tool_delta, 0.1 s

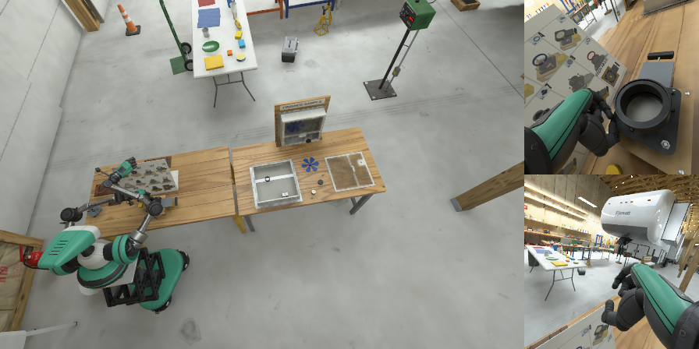R -964 1335 786, 6 73 68, 69 -53 50, 13, tips 17 27 106, 17 67 108, 7 44 74, -10 40 66, -22 39 59. L -1012 1683 652, 13 99 -11, -57 -2 -82, 0, tips 18 -34 107, 19 -54 108, 7 -44 65, -10 -42 59, -22 -41 53. Base. Camera 1757, -6 89 45, 100 7 0

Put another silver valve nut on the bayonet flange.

R500500500500500500499t500500500i500500500m500500500r500500500l500501499 L500500500500500500503t500503500i500498500m500500499r500499499l500500499 B500500500
